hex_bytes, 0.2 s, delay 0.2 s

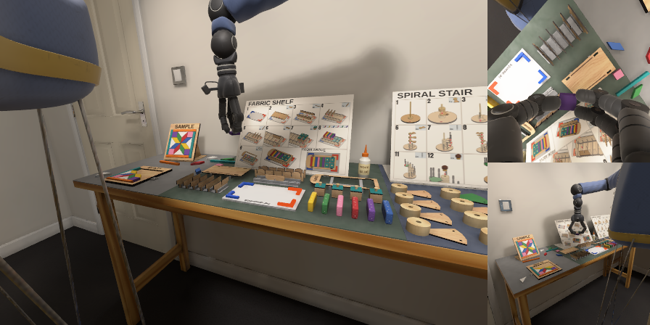R -39 90 730, 4 100 3, -33 -2 94, 22, tips 0 -24 159, 15 20 160, -15 20 161. Camera 254, -1 26 97, 100 5 0

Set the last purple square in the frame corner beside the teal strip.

A139B982F80680470DF3C800800800800800800800800800
